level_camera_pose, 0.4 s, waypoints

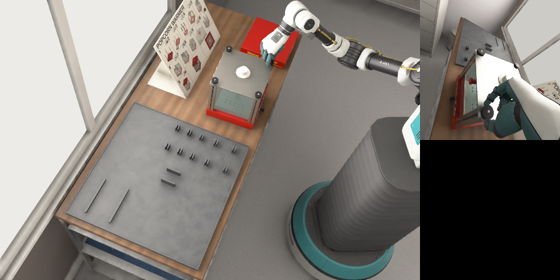R 356 1348 1194, 0 100 0, -76 0 -65, 9, tips 7 29 124, 22 62 126, 7 45 69, -10 41 62, -22 41 56. Base. Camera 1583, 7 86 51, 100 -8 0
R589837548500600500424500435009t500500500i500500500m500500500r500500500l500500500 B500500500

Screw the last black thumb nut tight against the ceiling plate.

R589837548500600500424500435017t502495500i499506500
